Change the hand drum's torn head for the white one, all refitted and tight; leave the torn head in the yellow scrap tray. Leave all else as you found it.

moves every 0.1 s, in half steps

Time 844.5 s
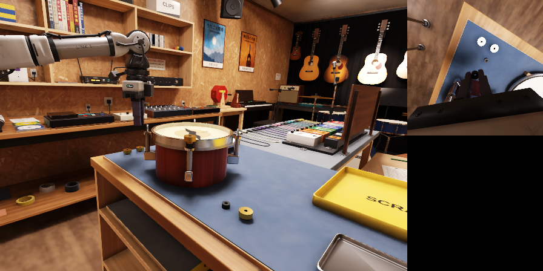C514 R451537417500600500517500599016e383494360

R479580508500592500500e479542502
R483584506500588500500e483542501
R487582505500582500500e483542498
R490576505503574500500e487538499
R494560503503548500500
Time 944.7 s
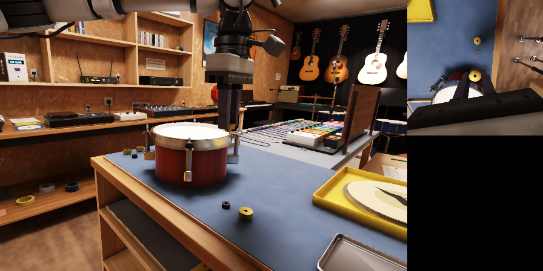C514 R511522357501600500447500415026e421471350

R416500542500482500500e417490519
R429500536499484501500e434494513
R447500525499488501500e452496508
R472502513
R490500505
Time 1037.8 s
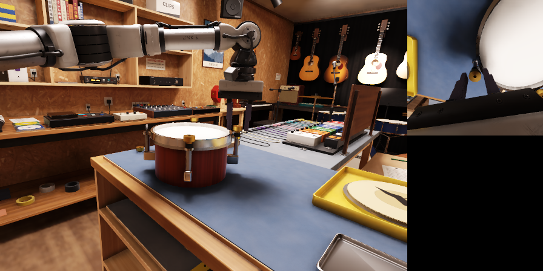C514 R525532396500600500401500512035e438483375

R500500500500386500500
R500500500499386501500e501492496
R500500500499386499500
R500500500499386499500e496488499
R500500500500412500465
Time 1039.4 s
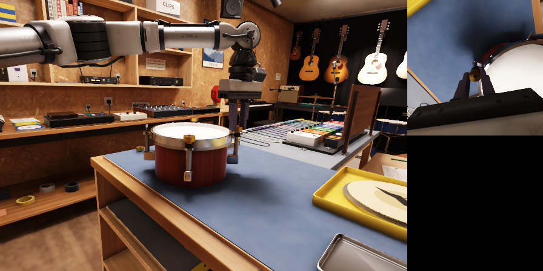C514 R525532396500600499410500457024e438481374

R500500500503620500500
R500500500501620499500e500508503
R500500500501620499500
R500500500501620499500e500506503
R500500500501620499500
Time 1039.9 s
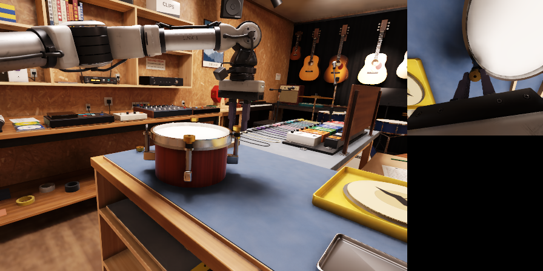C514 R525532396500600500422500563024e438483375

R500500500501620499500e497506503
R500500500501620499500
R500500500501620499500e497508503
R500500500501620499500
R500500500501620499500e496504502
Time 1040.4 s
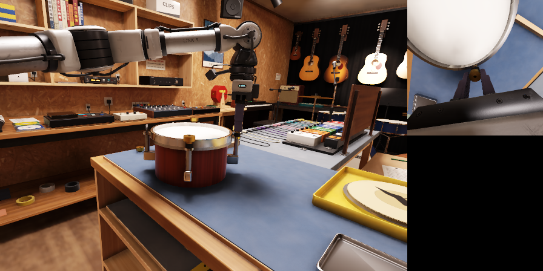C514 R525532396499600500523501597024e439486375

R500500500501620499500
R500500500501620499500e496502502
R500500500501620499500
R499500501501620499500e494504503
R500500500503620497500
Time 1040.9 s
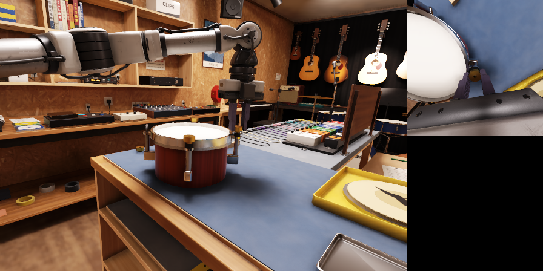C514 R525532396499600500598501521024e439487375

R500500500503620497500e496504504
R501500501501620499500
R501500501500620497500e496502502
R501500501500592497500
R501500501501544499500
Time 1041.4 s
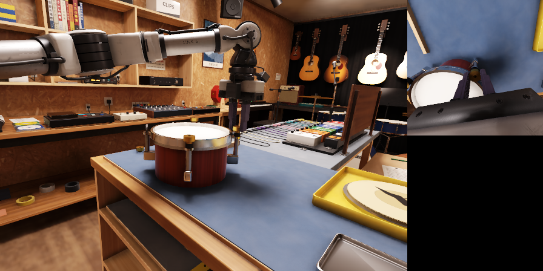C514 R525532396500600500573500431024e439488376

R501500501501512499500
hold
hold
R501500501500500497511
hold
hold
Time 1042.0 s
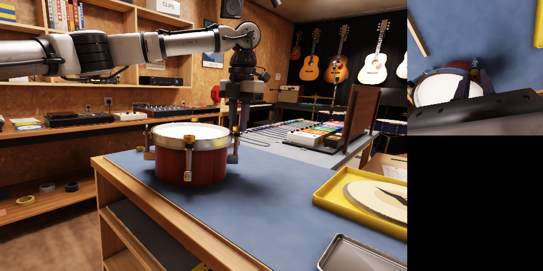C514 R525532396500600500571500430024e438488376

hold
hold
hold
R500500500500474500500
R500500500499428501500
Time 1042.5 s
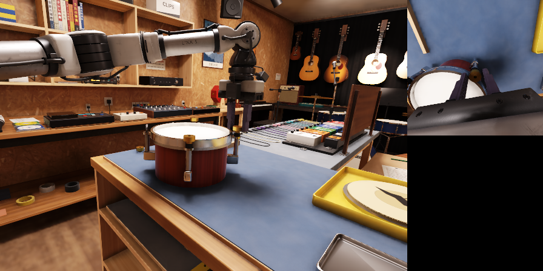C514 R525532396500600500581500441035e438488376

R500500500499396501500e500492497
R500500500500388500500
R499500499500386500500
R500502500497386500500e499494499
R500500500499386501500
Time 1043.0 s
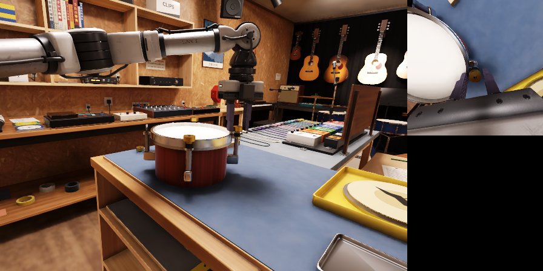C514 R525532396500600500595500531035e438487376

R500498500500386500500
R500500500500386500500e499492499
R500500500500386500500
R500498500500386500500
R500500500497386500500e501496499
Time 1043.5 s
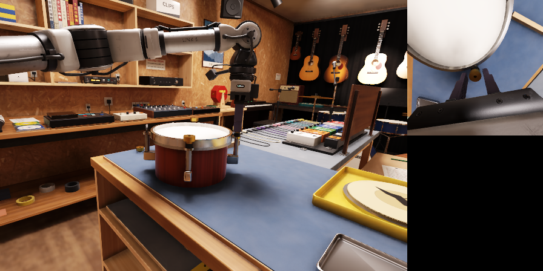C514 R525532396500600500507500600035e438486375

R500502500497386500500
R500500500500386500500e499492499
R500500500500386500500
R500498500500386500500e497490497
R500500500497386500500
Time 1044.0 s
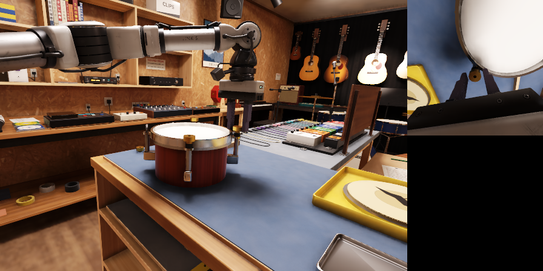C514 R525532396500600500416500554035e438484375

R500500500497386500500e500490497
R500500500500386500500
R500498500500386500500
R500500500500386500500e500490497
R500500500497386500500
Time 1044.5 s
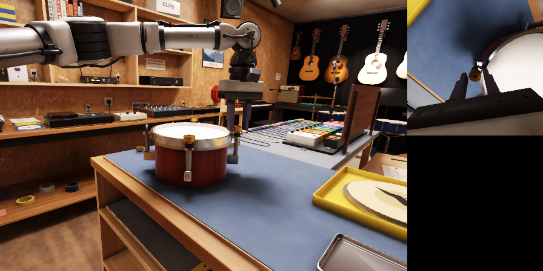C514 R525532396500600500412500452035e438481374

R501500499499412499465
R500500500500456500500
hold
hold
R500500500
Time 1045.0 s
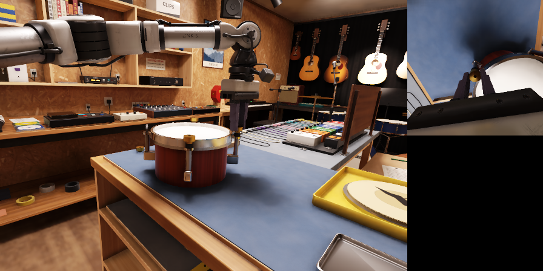C514 R525532396500600500430500428024e438481374

hold
R500500500500528500500e499496499
R500500500500576500500
R500500500501608499500e499510504
R500500500501618499500
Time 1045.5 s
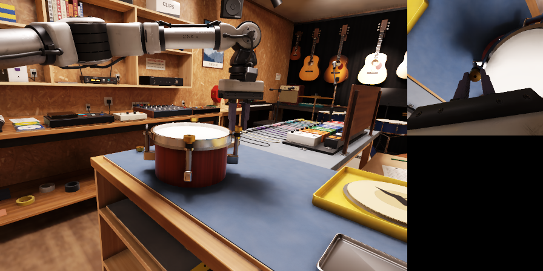C514 R525532396500600500402500479024e438482374

R500500500501620499500e500506503
R500500500501620499500
R500500500501620499500e497506503
R500500500501620499500
R500500500501620499500e497506503
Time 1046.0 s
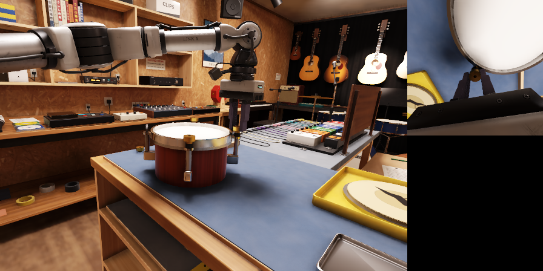C514 R525532396499600500439500579024e439484375

R500500500501620499500
R500500500501620499500e496502502
R500500500501620499500
R500500500501620499500
R500500500501620499500e497506503
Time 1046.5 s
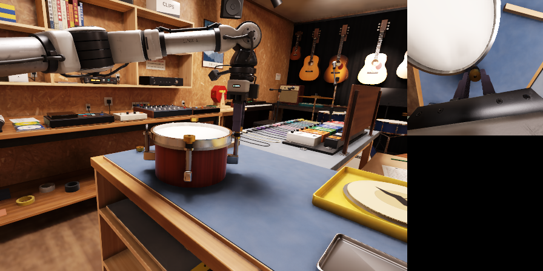C514 R525532396499600500545500589024e439486375

R500500500501620499500
R500500500501620499500e496500502
R500500500501620499500
R500500500501620499500
R500500500501620499500e497506503
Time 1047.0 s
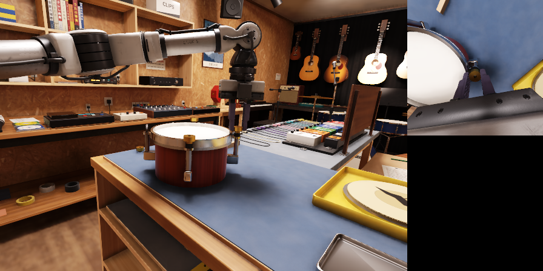C514 R525532396499600500600501498024e439488375

R500500500501620499500
R500500500501620499500e496502502
R500500500500620497500
R500500500500592497500
R500500500500544497500
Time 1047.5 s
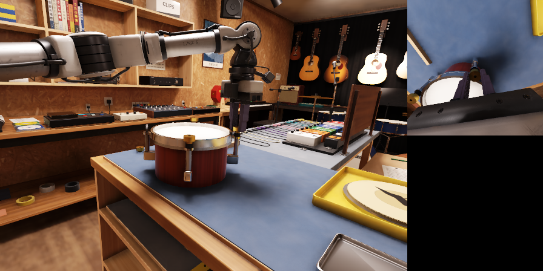C514 R525532396500600500555500416024e439489376

hold
R500500500500502500500
hold
hold
R500500500500500500511
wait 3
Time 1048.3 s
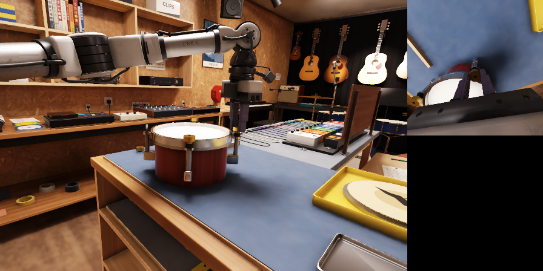C514 R525532396500600500553500415030e439489376

hold
hold
R500500500500474500500e496490499
R500500500499430499500
R500498500499398499500
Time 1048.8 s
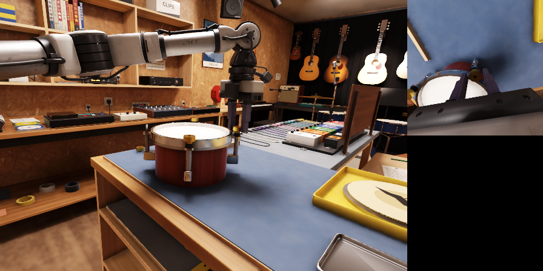C514 R525532396500600500572500430035e438488376

R500500500500388500500e500496500
R500500500499388501500
R500500500499388501500e503494497
R500502500500388500500
R500500500500388500500e499492499
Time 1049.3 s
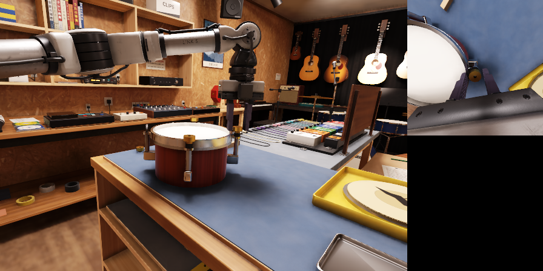C514 R525532396500600500596500528035e438487376

R500500500499386499500
R500500500499386499500e501496501
R500500500499388501500
R500500500499388501500e503492497
R500500500500388500500
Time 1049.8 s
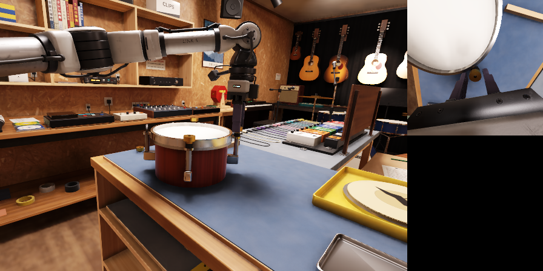C514 R525532396500600500523500597035e438486375

R500498500500388500500e497488497
R500500500497388500500
R500500500497386500500
R500502500500386500500e499492499
R500500500500388500500
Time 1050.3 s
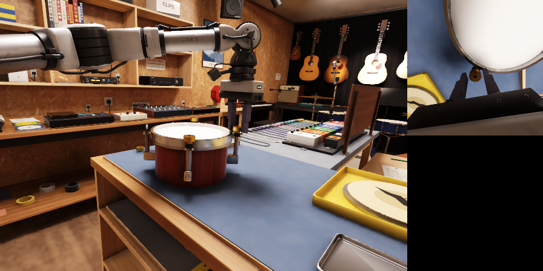C514 R525532396500600500426500567035e438484375

R500498500500388500500
R500500500497388500500e500490497
R500502500497388500500
R500500500500388500500
R500500500500388500500e499490499
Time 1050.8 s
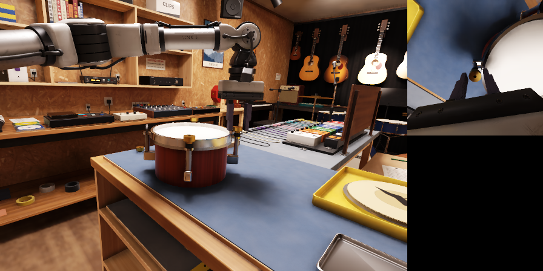C514 R525532396500600500405500469035e438482375

R500500500500388500500
R500498500500412500500
R500500500500456500500
hold
hold
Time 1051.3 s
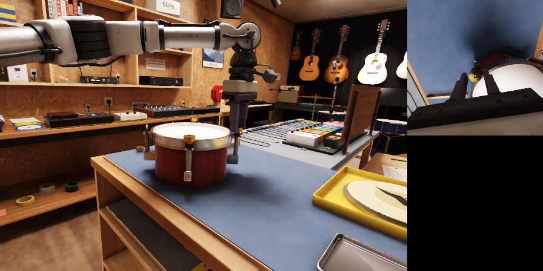C514 R525532396500600500440500420035e438481374

R500500500499454499500e499492499
R500500500497414500465
R500500500499436501500
R500500500500478500500
hold
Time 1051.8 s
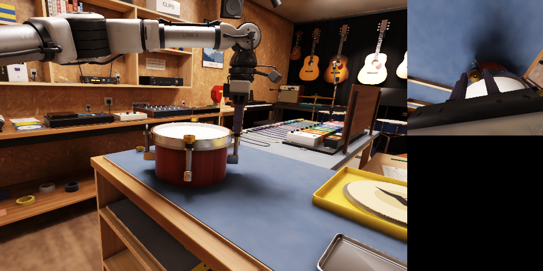C514 R525532396500600500478500402033e438480374

hold
hold
R500500500500508500500
R500500500500548500500e499498499
R500500500501590499500
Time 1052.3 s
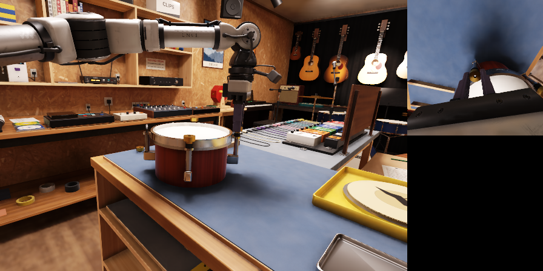C514 R525532396500600500463500407024e438480374

R500500500501610499500
R500500500501614499500e500508503
R500500500501616499500
R500500500501616499500e500506503
R500500500501614499500
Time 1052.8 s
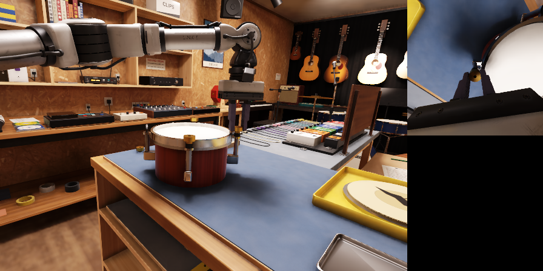C514 R525532396499600499403499476024e438482374

R500500500501614499500e496504502
R500500500501616499500
R500500500501616499500
R500500500501614499500e497506503
R500500500501614499500
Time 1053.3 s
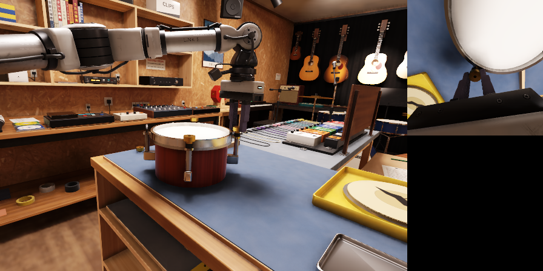C514 R525532396499600500433500574024e439484375

R500500500501616499500e494504503
R500500500501616499500
R500500500501614499500e497506503
R500500500501614499500
R500500500501616499500e497504503
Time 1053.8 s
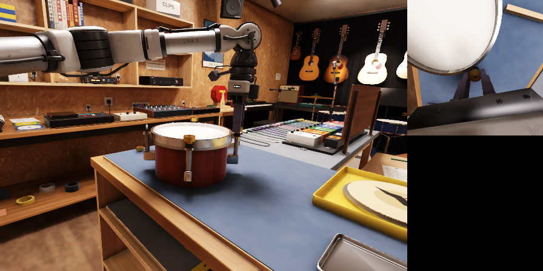C514 R525532396499600500543500590024e439486375

R500500500501616499500
R500500500501614499500e497504503
R500500500501606499500
R500500500501568499500
hold
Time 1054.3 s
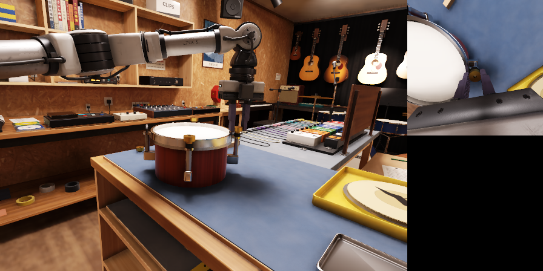C514 R525532396499600500598501520024e439488376

hold
hold
R500500500500550497500e497498503
R500500500500592497500
R500500500501570499500
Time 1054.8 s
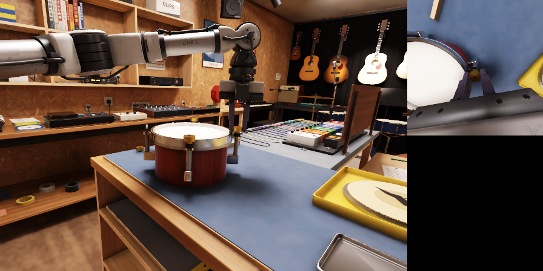C514 R525532396500600500599500485024e438488376

R500500500500528500500
hold
hold
R500500500500522500500
R500500500501538499500e499496501
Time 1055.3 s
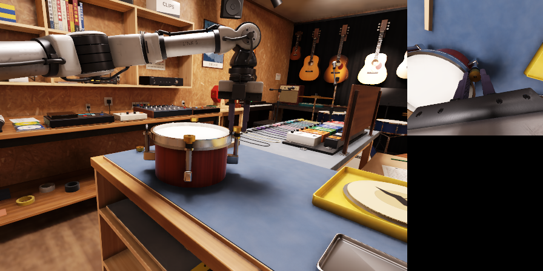C514 R525532396500600500595500470024e439489376

R500500500501530499500
R500500500500514500500
hold
hold
R500500500500504500512
hold
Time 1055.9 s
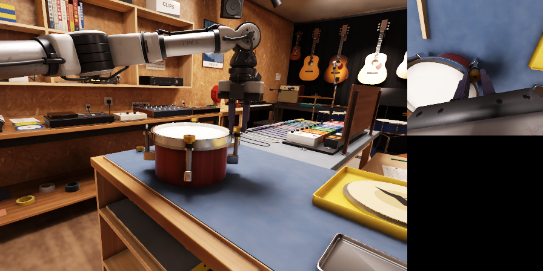C514 R525532396500600500591500458024e438488376

hold
hold
hold
hold
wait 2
R500488500
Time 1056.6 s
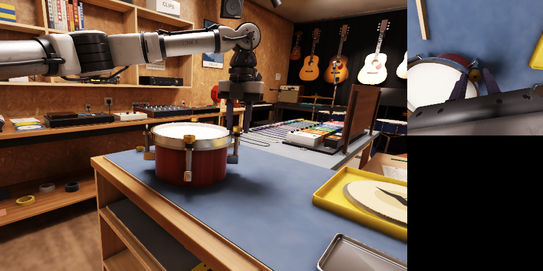C514 R525532396500600500590500457036e438488376

R497476500500498500500
R482470508500490500500
R463474517500476500500
R433482531500460500500e436486526
R413490539500446500497e412488531
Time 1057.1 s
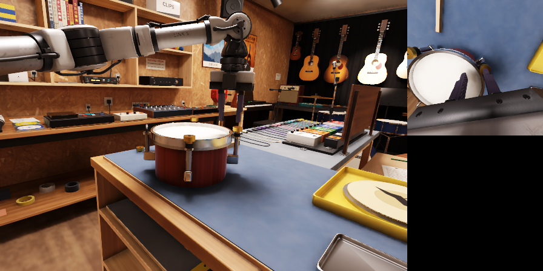C514 R517526400500600500596500473036e431485379

R400494544500440500500e405492530
R400498544499440501500e406494523
R400500544497440500500e410496518
R400500544497440500500e410498513
R400502547499438501500e415498507
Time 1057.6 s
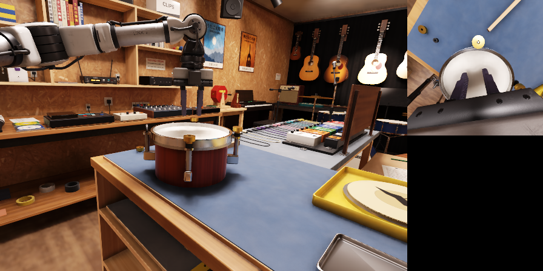C514 R493525410501600500597499524033e405483384

R402504545499438501500e419498502
R403516544499434501500e419504499
R408530541500432500500e423510498
R421556536500430500500e430520496
R436578528499430501500
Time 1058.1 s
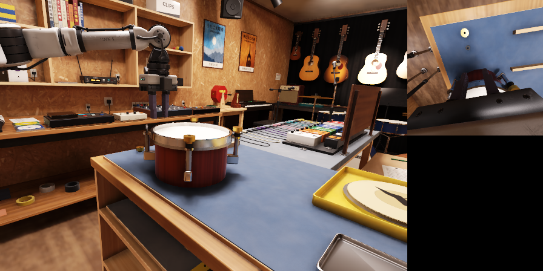C514 R465532423501600500559499580033e384486384

R453592522499434501500
R467594516500440500500
R476580511500452500500e479530500
R483558506500466500500
R492530503500482500500
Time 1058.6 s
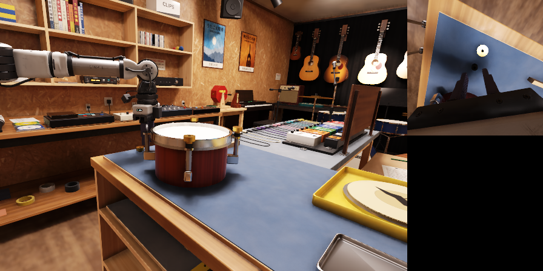C514 R456554427500600500514500599033e376495384

hold
hold
R500500500
hold
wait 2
R499514499
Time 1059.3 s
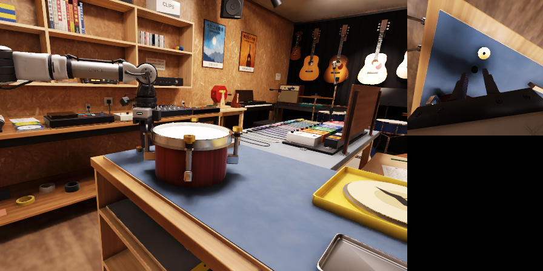C514 R455556427500600500511500599033e376496384

R499530499
R499536499
R499530499500498500467
R499516499
R500506500
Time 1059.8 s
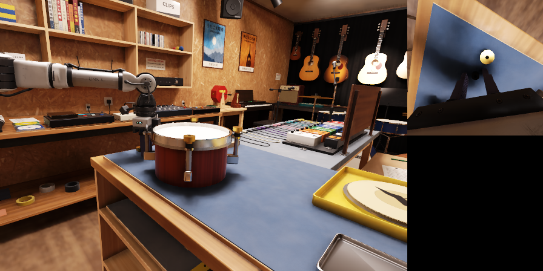C514 R455562426500600500510500599027e375500384

hold
hold
hold
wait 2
R500490500
R500478500
